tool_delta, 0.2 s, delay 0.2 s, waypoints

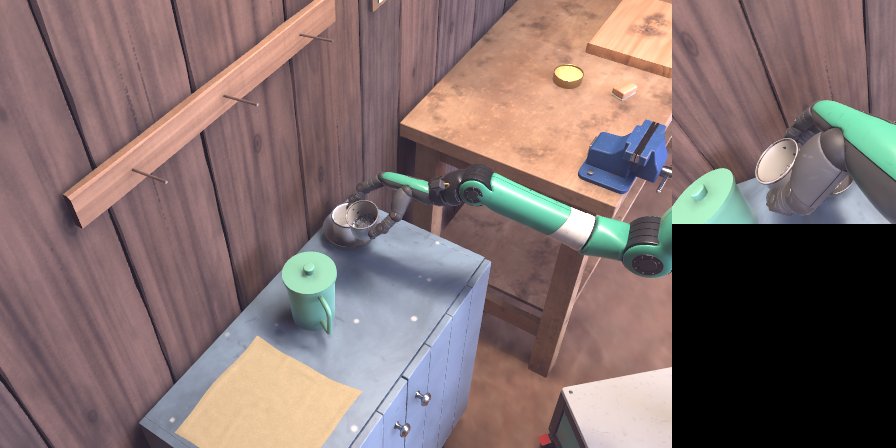R 12 1224 1162, -71 62 -33, -49 -11 86, 65, tips 21 15 153, 30 100 154, 6 101 154. Camera 1414, -3 73 68, 100 4 0

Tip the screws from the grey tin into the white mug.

R471561481499473486485t502531495i500481497m500489498
